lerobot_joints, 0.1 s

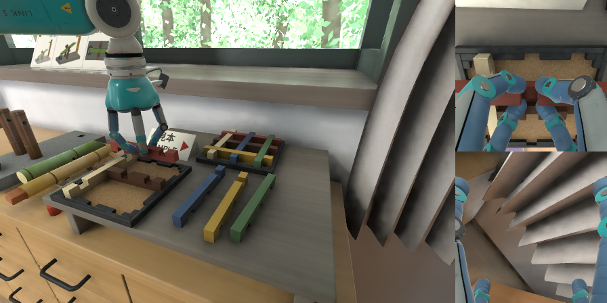R joints 8 -3 4 138 10 -88 81, 456 -246 180, 78 18 -59, 20 -98 -4, 126, tips 0 -73 123, 72 0 123, 0 72 123, -72 0 123. L joints 62 61 -56 102 -101 89 2, 479 287 145, 1 0 -100, 65 -76 1, 16, tips 0 14 122, 15 0 122, 0 -15 123, -16 0 122. Torso joints 316. Base. Camera 167 26 316, 86 26 -44, 29 -96 0
{"right_j1.pos": 7.9, "right_j2.pos": -2.6, "right_j3.pos": 4.0, "right_j4.pos": 138.3, "right_j5.pos": 9.9, "right_j6.pos": -88.4, "right_j7.pos": 81.5, "right_grip.pos": 100, "right_thumb_x.pos": 0.0, "right_thumb_y.pos": -72.6, "right_thumb_z.pos": 123.2, "right_index_x.pos": 72.4, "right_index_y.pos": 0.0, "right_index_z.pos": 123.3, "right_middle_x.pos": 0.0, "right_middle_y.pos": 72.4, "right_middle_z.pos": 123.3, "right_ring_x.pos": -72.4, "right_ring_y.pos": 0.0, "right_ring_z.pos": 123.3, "left_j1.pos": 62.0, "left_j2.pos": 60.5, "left_j3.pos": -56.5, "left_j4.pos": 101.9, "left_j5.pos": -100.9, "left_j6.pos": 89.4, "left_j7.pos": 2.2, "left_grip.pos": 13, "left_thumb_x.pos": 0.0, "left_thumb_y.pos": 14.5, "left_thumb_z.pos": 122.3, "left_index_x.pos": 15.3, "left_index_y.pos": 0.0, "left_index_z.pos": 122.3, "left_middle_x.pos": 0.0, "left_middle_y.pos": -15.2, "left_middle_z.pos": 122.6, "left_ring_x.pos": -15.6, "left_ring_y.pos": 0.0, "left_ring_z.pos": 122.3, "t1.pos": 316.4, "forward.pos": 0.0, "left.pos": 0.0, "turn_left.pos": 0.0}

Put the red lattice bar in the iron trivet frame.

{"right_j1.pos": 7.9, "right_j2.pos": -2.6, "right_j3.pos": 4.0, "right_j4.pos": 138.3, "right_j5.pos": 9.9, "right_j6.pos": -88.4, "right_j7.pos": 81.5, "right_grip.pos": 100, "right_thumb_x.pos": 0.0, "right_thumb_y.pos": -72.5, "right_thumb_z.pos": 123.2, "right_index_x.pos": 72.3, "right_index_y.pos": 0.0, "right_index_z.pos": 123.3, "right_middle_x.pos": 0.0, "right_middle_y.pos": 72.3, "right_middle_z.pos": 123.3, "right_ring_x.pos": -72.3, "right_ring_y.pos": 0.0, "right_ring_z.pos": 123.3, "left_j1.pos": 61.8, "left_j2.pos": 60.2, "left_j3.pos": -56.7, "left_j4.pos": 101.7, "left_j5.pos": -101.3, "left_j6.pos": 89.1, "left_j7.pos": 2.1, "left_grip.pos": 1, "left_thumb_x.pos": 0.0, "left_thumb_y.pos": -5.5, "left_thumb_z.pos": 110.2, "left_index_x.pos": -12.6, "left_index_y.pos": 0.0, "left_index_z.pos": 102.3, "left_middle_x.pos": 0.0, "left_middle_y.pos": 13.0, "left_middle_z.pos": 102.4, "left_ring_x.pos": 13.5, "left_ring_y.pos": 0.0, "left_ring_z.pos": 102.2, "t1.pos": 316.4, "forward.pos": 0.1, "left.pos": 0.0, "turn_left.pos": 0.0}
